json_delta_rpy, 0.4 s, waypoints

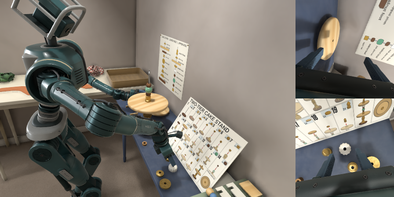R 524 -334 82, 42 2 -91, 2 -100 -1, 57. L 536 239 102, 96 -21 -19, 19 -3 98, 110. Base. Camera 230 -950 735, 24 86 -45, 97 -24 4

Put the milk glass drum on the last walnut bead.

{"right": {"position": {"x": 20.5, "y": 1.8, "z": -59.0}, "rotation": {"roll": 0.0, "pitch": -0.1, "yaw": 0.1}}, "left": {"position": {"x": 0.1, "y": -0.1, "z": 0.2}}, "base": {"forward": -0.1, "left": 0.0, "turn_left": 0.0}}
